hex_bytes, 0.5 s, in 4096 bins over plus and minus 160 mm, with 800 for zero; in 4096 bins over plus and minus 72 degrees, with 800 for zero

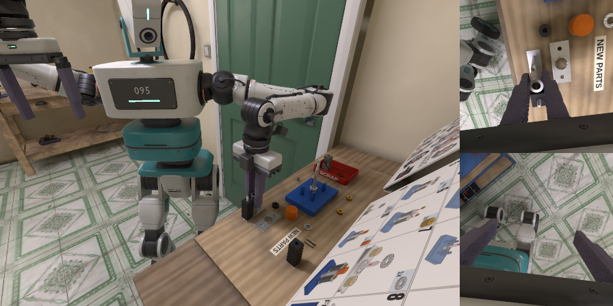R -446 151 504, 0 100 0, -100 0 6, 128. L 60 404 461, 0 100 0, 65 0 -76, 20. Camera 1309, -1 48 88, 100 2 0

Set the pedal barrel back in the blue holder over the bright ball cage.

8008008008008008000009798A64F3800800800FF1
